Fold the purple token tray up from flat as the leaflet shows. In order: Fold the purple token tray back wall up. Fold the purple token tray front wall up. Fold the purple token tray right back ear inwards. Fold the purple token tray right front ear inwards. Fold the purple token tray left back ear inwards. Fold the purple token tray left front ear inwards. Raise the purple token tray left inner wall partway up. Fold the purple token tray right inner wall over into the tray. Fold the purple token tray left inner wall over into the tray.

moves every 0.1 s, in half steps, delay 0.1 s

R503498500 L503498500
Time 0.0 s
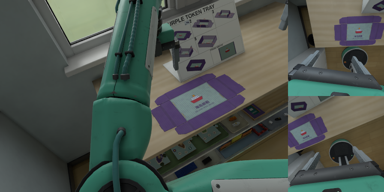C546 R606584383500600500598500522110e697543387 L490587349500600499597500522110e481560261

B503504504
R502498497 B509514514
B517528528
L491504498 B524540540
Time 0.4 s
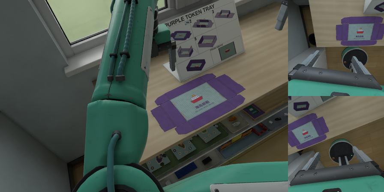C546 R600583384500600500597500525110e693543389 L486586346500600499597501525110e479560260

B528547547
B529548548
B527545545
B522537538
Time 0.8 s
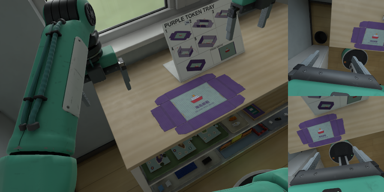C546 R561584383501600500593499537110e656543400 L452587331501600499593500538110e461560245

B515525526
B506511511
hold
hold
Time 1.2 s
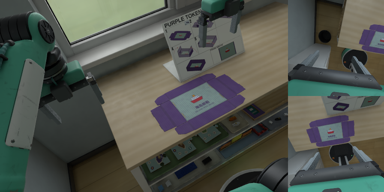C546 R544584381501600500590499543110e634543405 L439587322501600499590500543110e450560234

hold
hold
hold
hold
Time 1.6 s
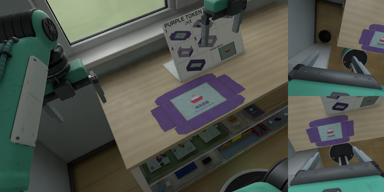C546 R545584381500600500590500543110e634543405 L440587322501600499590500543110e451560235

hold
R506508512500496500460 L523506512500500500495e496502512
R505522524502490501460 L540520527e495500521
R507534540502488501460 L559534544e496486529
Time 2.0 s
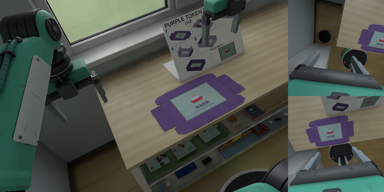C546 R545586383500600500589500546083e634544405 L444589324501600499590500543105e450560237

R510542550503488500461 L575540553500498500500
R512546554503490500500 L584544558
R509546552502490501500 L584546558
R507546550502488501500 L581546555
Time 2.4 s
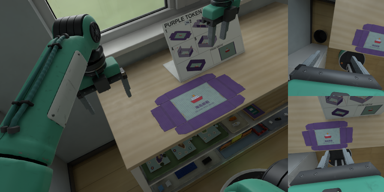C546 R547594393500600502585499552044e637549408 L457597335500600499590500544105e449556243

R509548552503488500500 L583548556
R511548548503488500500 L580548557503498500500
R510548547502490501500 L582548558
R509550549502490501500 L580548557
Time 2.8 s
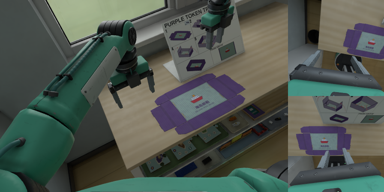C546 R548606404500600503580498560044e641558411 L476609348500600499589500545105e449550260

R508552546502488501500 L581552555
R509552544503488500500 L579554554
R508554543503488500500 L579554554500498500500
R508554543502490501500e504524505 L577554554
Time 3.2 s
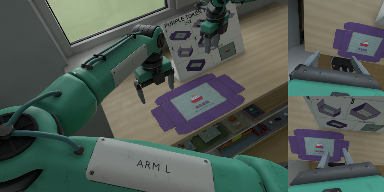C546 R549617414500600504575497566044e642565413 L492620360500600499589501545105e452548279

R507556540502490501500e506526505 L575558553
R507556538502488501500 L573560552
R507558535503488500500 L572564551e530512594
R506560532503490500500 L569568548503498500500e535516593
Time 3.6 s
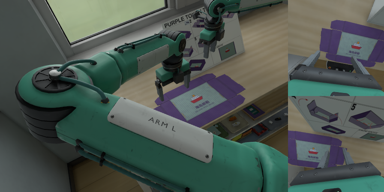C546 R550630423500600505569497572044e643570414 L507633371500600499589501546105e458549299

R507562528502494501500 L565572543e536524589
R506564522502496501500 L559580538e534534582
R505564516 L549582534
R502554507 L533572522
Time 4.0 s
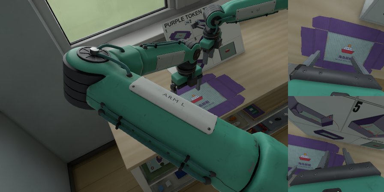C546 R551642428499600505567497575044e644576415 L518648379499600500588501547105e463552313

R502536501 L516552509
R501516498 L504526501
L501506498
L501498498
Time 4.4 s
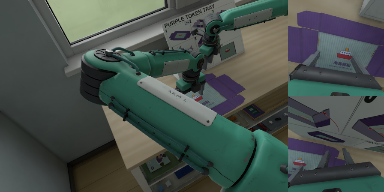C546 R551649428499600506566496575044e643580415 L521657381499600500588500547105e466559320

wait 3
R501496498
L500496497
R501496498
hold
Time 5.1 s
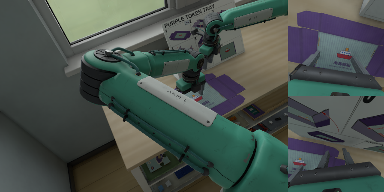C546 R551648428499600506567496575044e643580415 L521657381499600500588500547105e466559320

hold
hold
R500498497 L494510501
R496496495 L487524500
R496496495 L488530499
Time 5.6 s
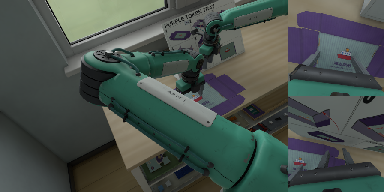C546 R551648428499600506567496575044e643580415 L520659381499600500588500547105e466559320

R493496492 L494524498
R478496486 L487512488500502500500e493504492
R457498478 L471508476e484504478
R432500467 L450508460500502497500e467504453
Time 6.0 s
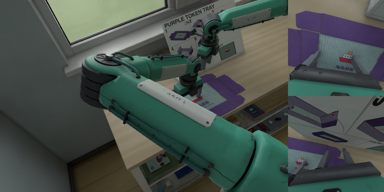C546 R548648426499600506567497575044e641580414 L517662380499600500589501546105e465562320

R417500458 L437508448500502497500e454520434
R407502454 L431510442501504498500e446534418
R406502455 L431508442
R406504455 L431510442500502500500
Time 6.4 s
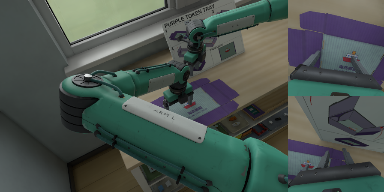C546 R531648418499600505567496575044e625581410 L505662371499600500590501544104e457564307

R407506454 L433508443500502497500e462528414
R411512456 L433508443500504497500e464536411
R415518457 L435510444
R435524467 L446508452500502500500
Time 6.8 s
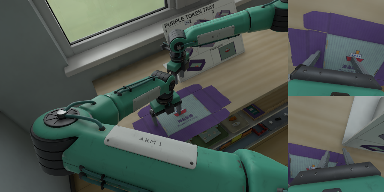C546 R511651409500600505567496574044e606583401 L491662360500600500591500542104e449568290

R457528478 L459508462501502498500
R479520492 L477508478
hold
R502498501
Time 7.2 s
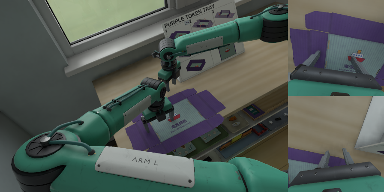C546 R503655405499600505567496575044e595587394 L484662354499600500591501541104e446570278

L500508497
R501498498 L500506497
R500506497 L498488496499500502500
R496516495 L498474496498500503500
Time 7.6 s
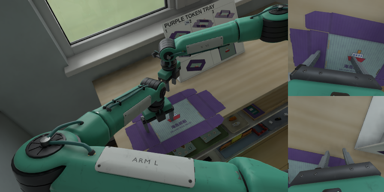C546 R503655405499600506567496575044e595587394 L484662354499600500591501541105e446570278

R496520495 L495480496
R498518493500502500500 L495500494
R503518490 L496520495
R505516486 L500528500
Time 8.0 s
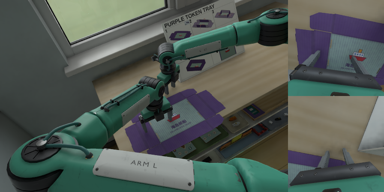C546 R501660404500600505567496574044e594589392 L483660353498600499591502541105e446569277

R512510484 L502520501
R513504480
R510496483 L500514500498500503500
R507488488
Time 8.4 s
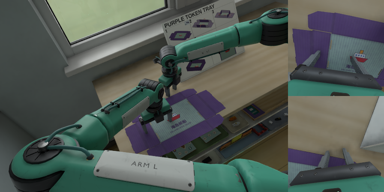C546 R503661401499600506568496573044e595590393 L483662353499600499591501540104e446570277

R505480486 L500514500
R505476486
R505472484
R504476485 L500514500
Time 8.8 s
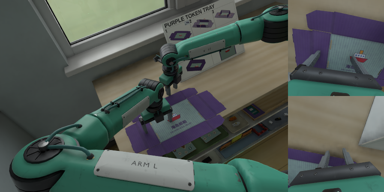C546 R504657400499600507568496573043e596587395 L483662353500600499592501540104e446570277

R496506502
R490534520
R495530506
R507506488
